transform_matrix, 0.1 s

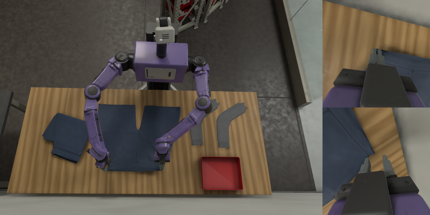R 715 -313 913, 33 4 -94, 92 -25 31, 37. L 706 32 865, 59 2 -81, 5 -100 0, 3. Base. Camera 788 -20 2274, -33 3 -94, -3 100 4
right matrix: 0.223 0.918 0.328 0.715 0.967 -0.250 0.044 -0.313 0.123 0.307 -0.944 0.913; gripper: 0.037
left matrix: 0.809 0.046 0.586 0.706 0.039 -0.999 0.023 0.032 0.586 0.004 -0.810 0.865; gripper: 0.003
base: 0.000 0.000 0.000

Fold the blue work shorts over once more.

right matrix: 0.372 0.909 0.186 0.671 0.914 -0.394 0.098 -0.307 0.163 0.133 -0.978 0.940; gripper: 0.039
left matrix: 0.809 0.046 0.586 0.706 0.039 -0.999 0.024 0.032 0.587 0.004 -0.810 0.866; gripper: 0.000
